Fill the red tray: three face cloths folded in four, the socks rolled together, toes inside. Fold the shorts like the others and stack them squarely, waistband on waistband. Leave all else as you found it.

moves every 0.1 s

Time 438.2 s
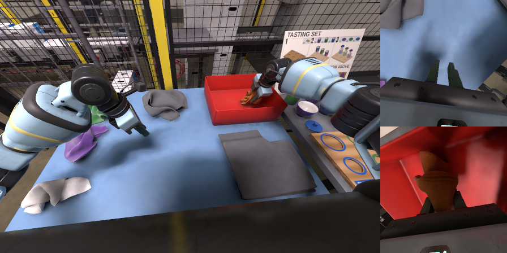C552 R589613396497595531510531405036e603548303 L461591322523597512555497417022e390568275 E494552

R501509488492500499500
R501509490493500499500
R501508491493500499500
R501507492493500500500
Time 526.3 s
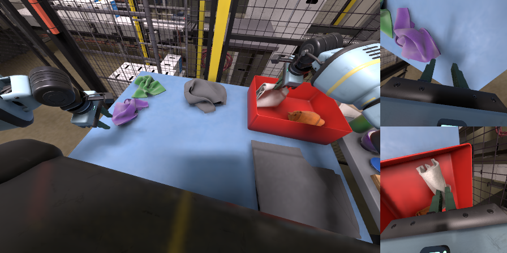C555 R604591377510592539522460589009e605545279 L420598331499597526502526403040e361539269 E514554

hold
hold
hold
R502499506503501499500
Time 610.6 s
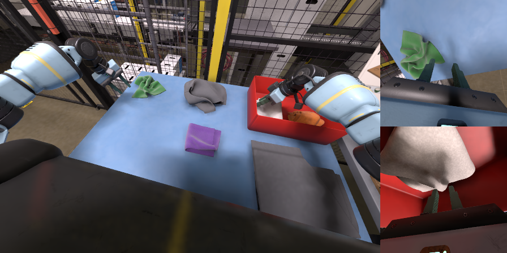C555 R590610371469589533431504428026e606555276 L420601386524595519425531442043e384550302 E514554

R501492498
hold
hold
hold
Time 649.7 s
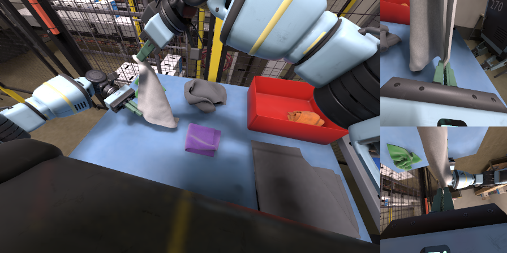C555 R469542345428567518476500403003e568526291 L454595339580537454450500413004e381564294 E514554

hold
hold
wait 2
R502501500 L492497503501498501500
R503501499 L485493507502496503500
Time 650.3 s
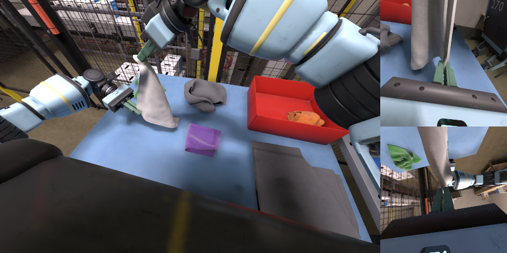C555 R469542345428567518476500403003e568526290 L452594340581539456452500412004e380563293 E514554

R504501499 L482492509502496504500
R504501499 L483492509502496504500
R504502499 L483492509502495504500
R503502499 L483491508502495504500
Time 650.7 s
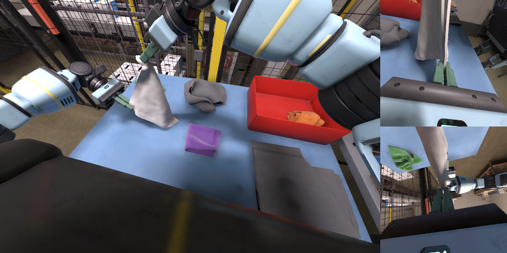C555 R471543345428567518476500403003e570526290 L444591344581545463458500409004e377559291 E514554

R504502499 L485488507502496504500
R505502499 L487486507501497505500
R505502499 L489485507501497505500
R504502498 L489485507502496504500
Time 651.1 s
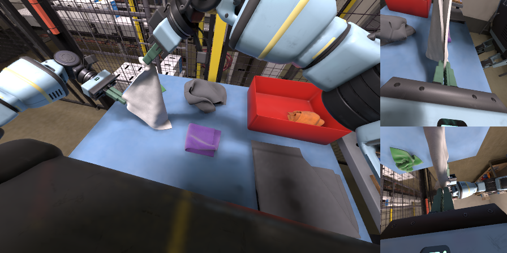C555 R473543344428567518476500403003e572527290 L439585347579552468463500407004e375555290 E514554

R504502498 L489484506502496504500e495488498
R505503499 L488484506501497504500e496488499
R505503499 L489485507501497504500
R505502499 L489486507502497504500
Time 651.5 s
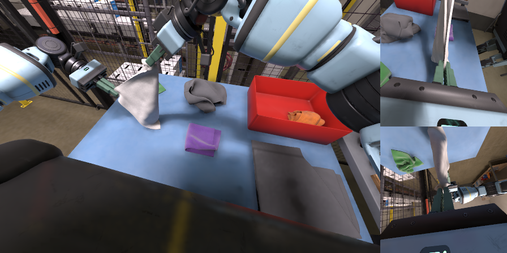C555 R475544344428567518476500403003e574527290 L434577349578557474468500405004e373550289 E514554

L493491504
L498497501500499501500
hold
hold
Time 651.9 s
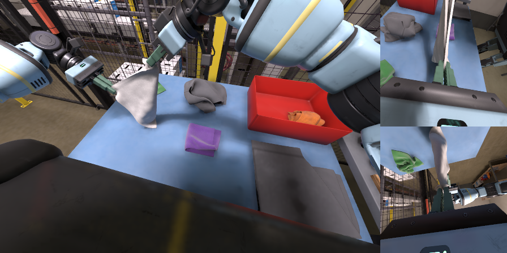C555 R475544344428567518476500403003e575528290 L433576350577559475469500405004e373549289 E514554

hold
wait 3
R497503501 L507507498499501498500
R493505503 L514515495499502496500
R491506504 L516517494499502495500
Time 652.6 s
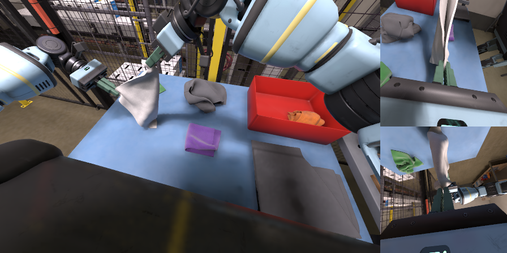C555 R474545344428567518476500403003e573528290 L436579349578556473467500405004e373551290 E514554

R491505503 L514515495499502496511
R495503501 L508509497499501498500
R498501500 L502503499500500499517
L499501500
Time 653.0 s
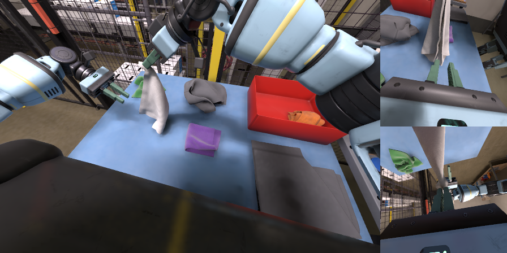C555 R471547345428567518476500403003e571529290 L439583348580553471466500406029e374553290 E514554

L498500501500500500515
L498500501
R500501502501500500500 L497500500500499501500
R501506507503502499500 L489502499503497505500
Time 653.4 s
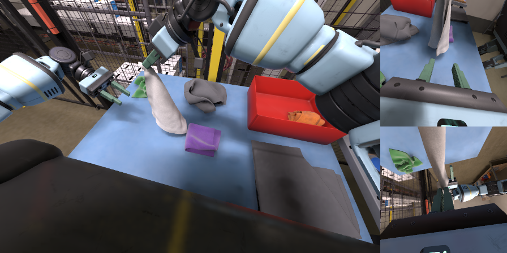C555 R471547345428567518476500403003e571529290 L438583348580553472466500406044e374553289 E514554

R502512513506504498500 L480503498507495510500
R502514515507505497500 L475503497509493512500
R502515516507505497500 L475503497509493512500
R501515517508505497500 L476504498508493512500
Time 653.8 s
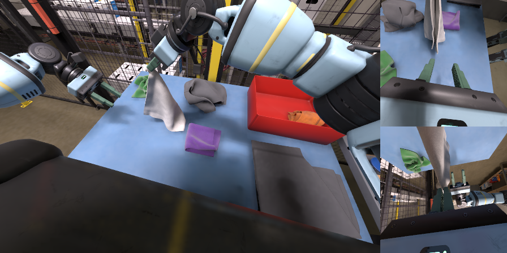C555 R472553352432567529470511405003e571530291 L429585347572568486475507404044e367547281 E514554

R501515516507506497500 L478504498508493512500
R501516513505506497500 L487503494507492512500
R501516510504505497500 L496503490505492511500
R501517508503504496500 L501504489504492511500
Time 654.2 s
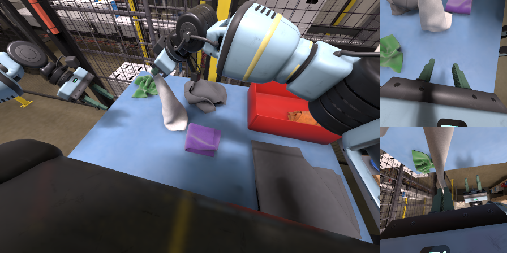C555 R472560357438567540463520409003e569530291 L423586344559581501484513402044e362541272 E514554

R501517508503504496500 L501503489504491511500
R500517509503505497500 L501503489504491511500
R501517509502505497500 L501503489504492511500
R501517508502505497500 L501503489504492511500
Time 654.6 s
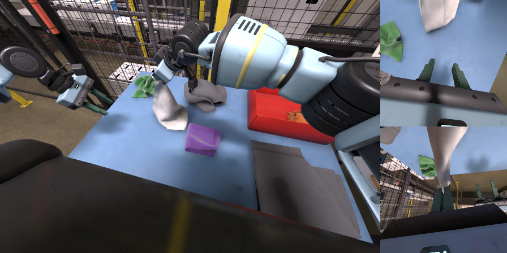C555 R473567361444569546458525413003e566532291 L423588339543589514495518402044e360537266 E514554

R500517508503505497500 L501504489503491511500
R500517509503505496500 L501504489503492511500
R501517509502504497500 L501504490504492510500
R501519507502504498500 L504504491502492509500
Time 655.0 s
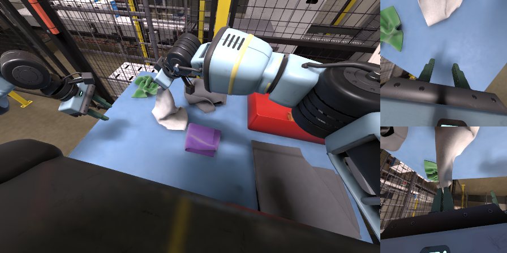C555 R473575365451570552454530417003e563533291 L424589335526594524504524403044e359535264 E514554

R501522505501504498500 L507504493500492508500
R500522505500504499500 L509504494499492507500
R500523505500504499500 L509504493498492506500
R500522504500504499500 L509505493498492506500
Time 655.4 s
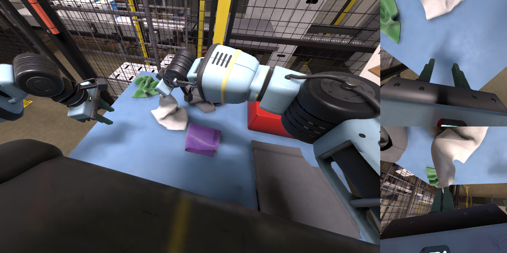C555 R473585367455570556450532420003e559538292 L427591332512596525514524404044e361539269 E514554

R500522504500504499500 L509505493499492507500
R500523505501504499500 L508504494499492507500
R500521505501504499500 L508504494498492506500
R501513503e495503499 L505503496499495504500
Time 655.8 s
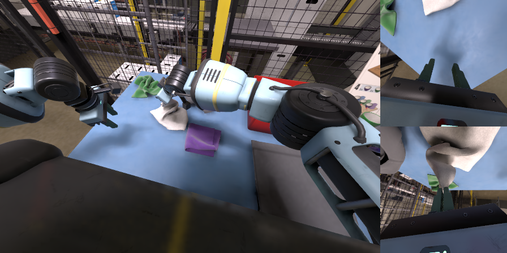C555 R473595369460570558446533423003e556543291 L431593329500597524523524406044e365545277 E514554

hold
hold
hold
R502504499499500499500 L500500500
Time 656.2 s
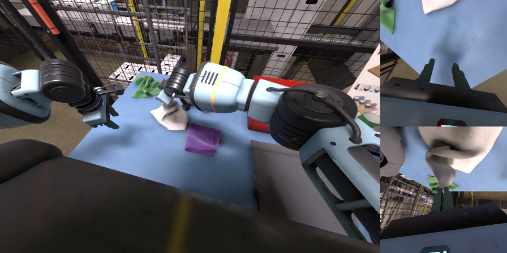C555 R473596369460570559445533423003e555543291 L431593329498597525524524406044e365546278 E514554

R505509497498500499500
R506511497498501499500
R506510497498501499500
R505510497498500498500
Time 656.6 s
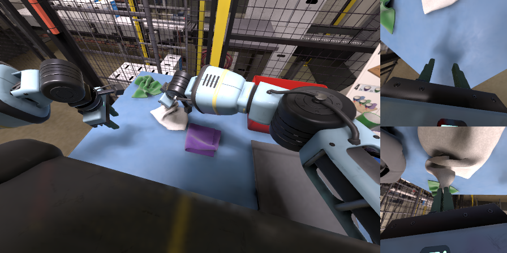C555 R475600368462573557445532422003e557544291 L431593329498597525524524406044e365546278 E514554

R505510498498500498510
R503505499
R502501500500500500518
R501498500
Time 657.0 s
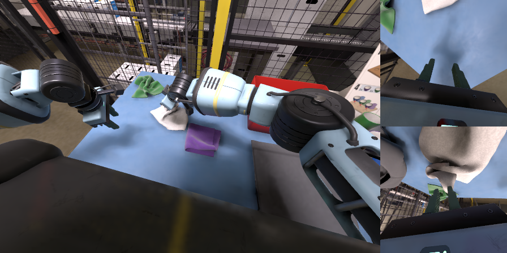C555 R477602367463574556446531422027e557545291 L431593329498597525524524406044e365546278 E514554

R500498500500500500513
hold
R500497499
R505490495499497499500
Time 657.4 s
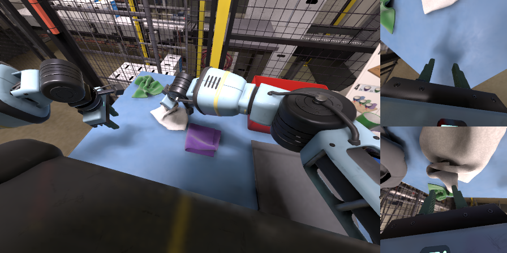C555 R477601367463574556446531422040e558544291 L431593329498597524524524406044e365546278 E514554

R510483491497494497504
R512480490497493496500
R512480490497494496500
R511481490497494497500
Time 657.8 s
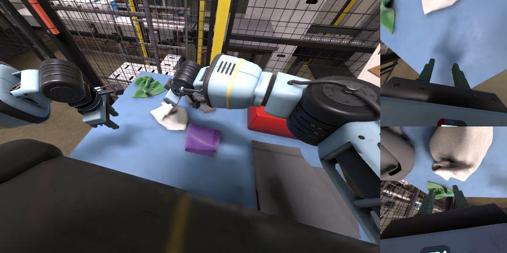C555 R482593363462578549455531416044e564538292 L431593329498597525524524406044e365546278 E514554

R512482489497493497503
R516489487498490495500
R520496485499486493500
R521500484500485493500
